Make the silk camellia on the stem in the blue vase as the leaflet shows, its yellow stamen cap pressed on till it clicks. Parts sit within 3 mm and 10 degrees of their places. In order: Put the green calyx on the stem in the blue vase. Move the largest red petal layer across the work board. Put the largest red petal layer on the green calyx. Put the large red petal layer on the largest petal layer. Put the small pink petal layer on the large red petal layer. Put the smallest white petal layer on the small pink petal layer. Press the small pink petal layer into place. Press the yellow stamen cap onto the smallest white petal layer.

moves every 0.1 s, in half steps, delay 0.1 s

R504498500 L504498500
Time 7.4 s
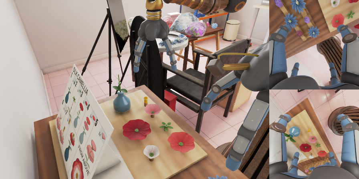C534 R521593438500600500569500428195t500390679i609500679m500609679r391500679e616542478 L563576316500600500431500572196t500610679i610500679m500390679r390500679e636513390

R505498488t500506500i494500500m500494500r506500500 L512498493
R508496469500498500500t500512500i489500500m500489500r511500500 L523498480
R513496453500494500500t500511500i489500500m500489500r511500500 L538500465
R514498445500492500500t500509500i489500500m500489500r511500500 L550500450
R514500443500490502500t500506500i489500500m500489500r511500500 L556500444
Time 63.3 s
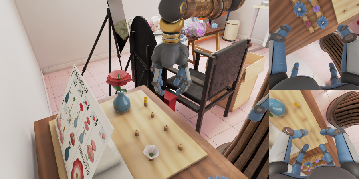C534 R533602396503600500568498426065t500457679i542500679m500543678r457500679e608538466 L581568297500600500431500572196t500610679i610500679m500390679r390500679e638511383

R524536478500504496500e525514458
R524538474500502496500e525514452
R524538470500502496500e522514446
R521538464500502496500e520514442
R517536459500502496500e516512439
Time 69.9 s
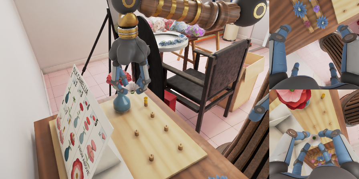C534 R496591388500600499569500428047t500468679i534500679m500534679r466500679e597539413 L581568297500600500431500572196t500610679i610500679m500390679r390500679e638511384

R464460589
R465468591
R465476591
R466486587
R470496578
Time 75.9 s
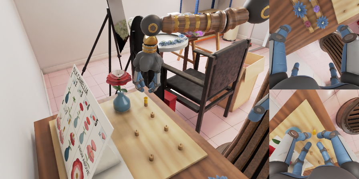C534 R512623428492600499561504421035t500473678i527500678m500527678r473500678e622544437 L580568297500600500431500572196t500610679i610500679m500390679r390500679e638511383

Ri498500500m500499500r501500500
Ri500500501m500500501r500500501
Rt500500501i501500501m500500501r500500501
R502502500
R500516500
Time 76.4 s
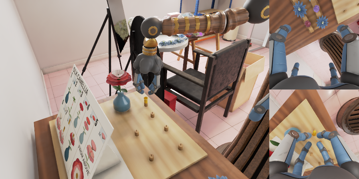C534 R512625428492600499561505421034t500473679i527500679m500527679r473500679e622544437 L581568297500600500431500572196t500610679i610500679m500390679r390500679e638511383

R500530500
R500540500
R500542500
R500534500
R500520500
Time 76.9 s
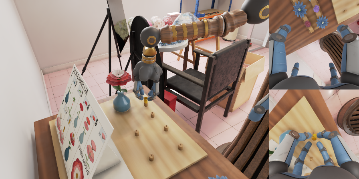C534 R511635428492600499561504421033t500474679i527500679m500527679r473500679e620544436 L580568297500600500431500572196t500610679i610500679m500390679r390500679e638511383

R502506500
R504500500
hold
Rt500504500i496500500m500496500r504500500
Rt500506500i494500500m500494500r506500500
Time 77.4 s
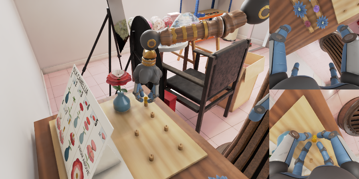C534 R511637428492600499561505421033t500474679i527500679m500527679r473500679e619544435 L581568297500600500431500572196t500610679i610500679m500390679r390500679e638511383

Rt500506500
Rt500506499i494500499m500494499r506500499
Rt500506499i494500499m500494499r506500499
Rt500506500i494500500m500494500r506500500
Rt500499500i495500500m500500499r501500500
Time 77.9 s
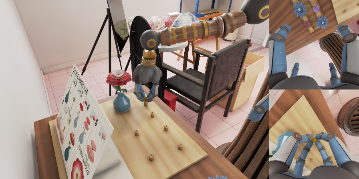C534 R511637428492600499561505421017t500482679i519500679m500519679r481500679e619544435 L581568297500600500431500572196t500610679i610500679m500390679r390500679e638511383

Rt500504497i494500496m500493496r507500496
Rt500512492i483500489m500482489r518500489
Rt500518490i476500484m500475485r525500484
Rt500514492i481500488m500480488r520500488
Rt500513493i482500489
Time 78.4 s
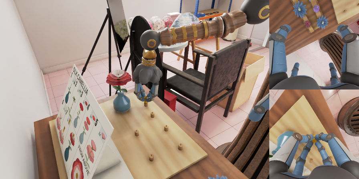C534 R511637428492600499561505421013t500484678i516500678m500517678r483500678e619544435 L580568297500600500431500572196t500610679i610500679m500390679r390500679e638511383

hold
Ri482499489
hold
R502496500
R502484500
R504470500
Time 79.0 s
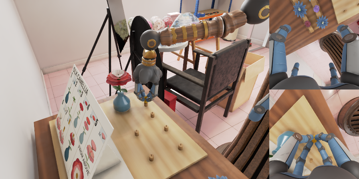C534 R511637428492600499561505421013t500484678i516500678m500517678r483500678e619544435 L581568297500600500431500572196t500610679i610500679m500390679r390500679e638511383

R506452500
R508434501
R506416502t500514492i481499488m501480488r521501488
R502404500t500516490i478499486m501477486r523501485
R492398499500500498500t500518489i475499484m500474484r526501483
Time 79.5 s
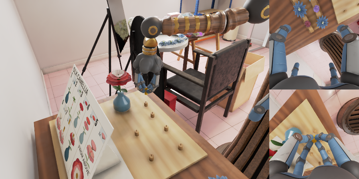C534 R512622428491600499561505421013t500484678i516500678m500517678r483500678e622544437 L581568297500600500431500572196t500610679i610500679m500390679r390500679e638511383

R480398499500500496500i474500483m500473483r527501483
R464404497t500518489r527500483
R447412494
R431426493502502496500
R419442492
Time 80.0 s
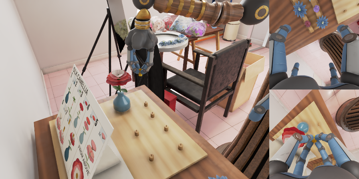C534 R504596428492600499561504421013t500484678i516500678m500517678r483500678e612543431 L581568297500600500431500572196t500610679i610500679m500390679r390500679e638511383

R415462492
R423478494
R448494496
R470504496
R490504499
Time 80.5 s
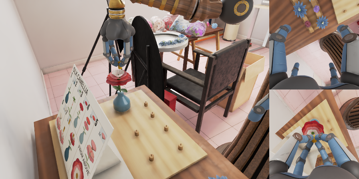C534 R483587426495600499561503421013t500484678i516500678m500517678r483500678e589537419 L580568297500600500431500572196t500610679i610500679m500390679r390500679e638511384

hold
hold
hold
R502508500
R502518500
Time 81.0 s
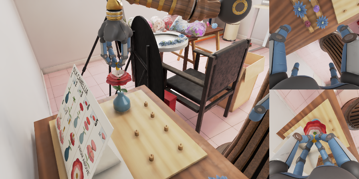C534 R481588426494600500561503421013t500484678i516500678m500517678r483500678e588537419 L581568297500600500431500572196t500610679i610500679m500390679r390500679e638511384

R504518500
R504514500
R504510500
R504506502
R502504500
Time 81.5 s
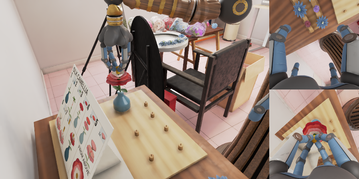C534 R481593426494600500561503421013t500484678i516500678m500517678r483500678e589537419 L580568297500600500431500572196t500610679i610500679m500390679r390500679e638511384

R502502500
R504502500
R504504500
R504504500
R502502500
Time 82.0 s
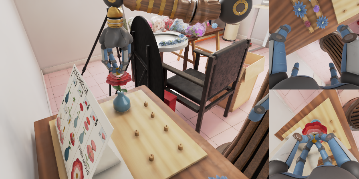C534 R481595426494600500561503421013t500484678i516500678m500517678r483500678e589537419 L580568297500600500431500572196t500610679i610500679m500390679r390500679e638511384

hold
hold
hold
R504502500
R504506500
R504510500
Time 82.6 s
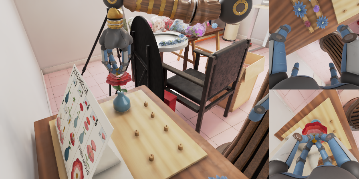C534 R481596426494600500561503421013t500484678i516500678m500517678r483500678e589537419 L581568297500600500431500572196t500610679i610500679m500390679r390500679e638511384

R504514500e495498490
R504518502
R504522500
R504526502
R504528502
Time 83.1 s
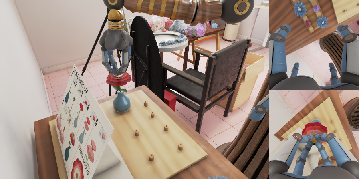C534 R481596426493600500560504420012t500485678i516500677m500517678r484500678e589537418 L581568297500600500431500572196t500610679i610500679m500390679r390500679e638511383

R504530500
hold
R504528502
hold
R504526502
R504516502
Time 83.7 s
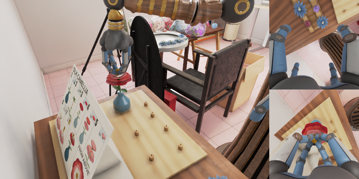C534 R481597426493600500560504420012t500485678i516500677m500517677r484500677e589537418 L581568297500600500431500572196t500610679i610500679m500390679r390500679e638511383

R504506502
R504498502
R504494500
R504494500
hold
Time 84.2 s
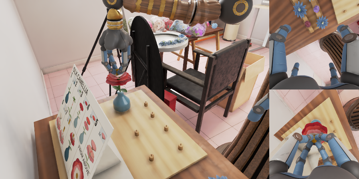C534 R481596426494600500561503421013t500484678i516500678m500517678r483500678e589537418 L580568297500600500431500572196t500610679i610500679m500390679r390500679e638511383

hold
hold
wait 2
R504496500t500514492i480500488m500479488r521500488
Rt500505497i493500496m500492496r507500496
Rt500499500i501500500m500501500r499500500
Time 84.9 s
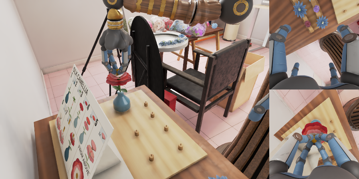C534 R481596426494600500561503421013t500484678i516500678m500517678r483500678e589537419 L580568297500600500431500572196t500610679i610500679m500390679r390500679e638511384

Rt500499500i501500500m500501500r499500500
Rt500499500i501500500m500502500r499500500
Rt500499499i501500499r499500499
Rt500499499i501500499m500501499r499500499
hold
Rt500498500i502500500m500502500r498500500
R502484500t500491501i509500501m500508501r492500501
R504468500t500485501i514500501m500514501r486500501
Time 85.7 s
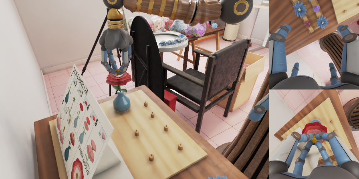C534 R481596426494600500561503421020t500481678i519500677m500521678r480500678e589537419 L581568297500600500431500572196t500610679i610500679m500390679r390500679e638511384

R514448499t500482501i518500501m500518501r482500501
R532436498t500482500i520500500m500520500r481500500
R558438494t500482500i520500500m500520500r480500500
R582448492t500484500i517500500m500517500r483500500
R594464491i511500501
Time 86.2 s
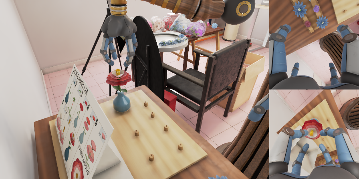C534 R487582425493600500561504421069t500455679i543500678m500544679r457500679e593539420 L580568297500600500431500572196t500610679i610500679m500390679r390500679e638511384

R592478491
R574492493
R550498496i501500500
R526500498
hold
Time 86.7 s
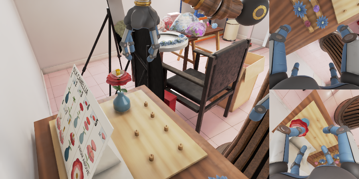C534 R507577423493600500561504421090t500445679i554500679m500555679r445500679e610543429 L581568298500600500431500572196t500610679i610500679m500390679r390500679e638511383

hold
R504498500
hold
hold
hold
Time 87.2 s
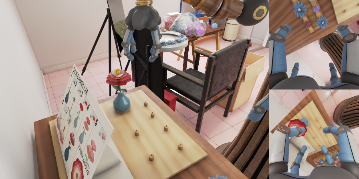C534 R508577423494600500561503421090t500445679i554500679m500555679r445500679e611543429 L580568297500600500431500572196t500610679i610500679m500390679r390500679e638511383

R504498500
hold
R504498500
hold
hold
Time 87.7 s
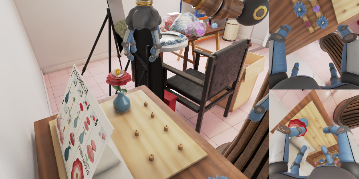C534 R508577423494600500561503421090t500445679i554500679m500555679r445500679e611543429 L580568297500600500431500572196t500610679i610500679m500390679r390500679e638511383

hold
hold
hold
hold
hold
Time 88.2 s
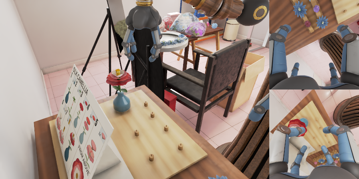C534 R509577423494600500561503421090t500445679i554500679m500555679r445500679e611543429 L581568297500600500431500572196t500610679i610500679m500390679r390500679e638511383

done
